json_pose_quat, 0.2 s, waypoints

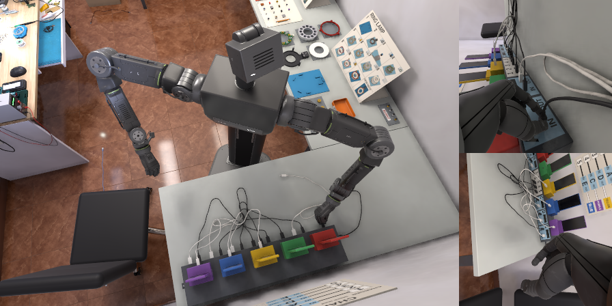R 337 -340 966, 39 -18 -90, 42 91 0, 15, tips 13 20 105, 13 59 105, 6 37 62, -8 34 55, -18 33 50. L 299 481 823, 61 40 -69, -51 86 5, 2, tips 15 -29 105, 17 -49 106, 6 -38 52, -9 -37 47, -19 -35 42. Base. Camera 585 119 2103, -36 -12 -93, -30 95 -1
{"right": {"position": [0.337, -0.340, 0.966], "rotation": [0.215, 0.211, 0.952, -0.046], "gripper": 0.015, "thumb": [0.013, 0.020, 0.105], "index": [0.013, 0.059, 0.105], "middle": [0.006, 0.037, 0.062], "ring": [-0.008, 0.034, 0.055], "little": [-0.018, 0.033, 0.050]}, "left": {"position": [0.299, 0.481, 0.823], "rotation": [0.376, -0.233, 0.888, 0.124], "gripper": 0.002, "thumb": [0.015, -0.029, 0.105], "index": [0.017, -0.049, 0.106], "middle": [0.006, -0.038, 0.052], "ring": [-0.009, -0.037, 0.047], "little": [-0.019, -0.035, 0.042]}, "base": [0.000, 0.000, 0.000]}

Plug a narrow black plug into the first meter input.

{"right": {"rotation": [0.216, 0.216, 0.951, -0.045], "thumb": [0.013, 0.020, 0.104], "middle": [0.006, 0.036, 0.061], "little": [-0.018, 0.033, 0.049]}, "left": {"position": [0.298, 0.480, 0.823], "rotation": [0.376, -0.233, 0.888, 0.125], "gripper": 0.000, "thumb": [0.014, -0.029, 0.105], "index": [0.014, -0.049, 0.106], "middle": [0.005, -0.038, 0.054], "ring": [-0.009, -0.036, 0.047], "little": [-0.018, -0.035, 0.042]}}
